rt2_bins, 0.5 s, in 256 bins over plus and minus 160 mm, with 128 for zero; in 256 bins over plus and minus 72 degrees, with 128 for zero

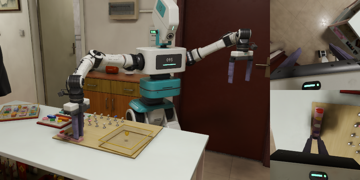R 415 -685 41, 0 0 -100, -57 82 0, 22. L 520 235 243, 0 0 -100, 0 -100 0, 128. Base. Camera 1497 -923 538, -87 43 -25, 44 90 0

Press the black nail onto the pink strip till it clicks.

0 128 128 130 128 128 128 181 128 128 128 128 128 128 0 128 128 128
